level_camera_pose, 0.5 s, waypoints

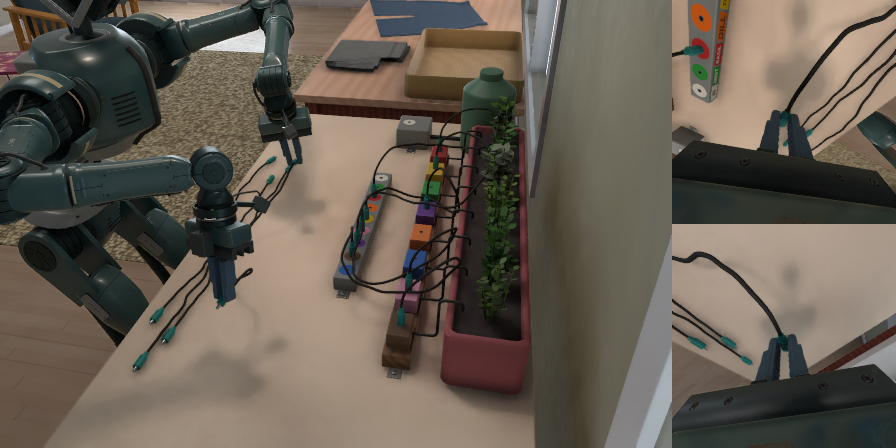R -203 648 803, 2 97 -26, 79 -17 -58, 12. L -115 653 1291, 13 97 20, -99 14 -2, 13. Base. Camera 780, -2 54 84, 100 3 0
R449662451502597474579483442012 L471663573513597520401514498013 B500500500

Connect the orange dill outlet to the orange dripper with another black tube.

R487649480538593499552478417000 L490653566528593477408519467000
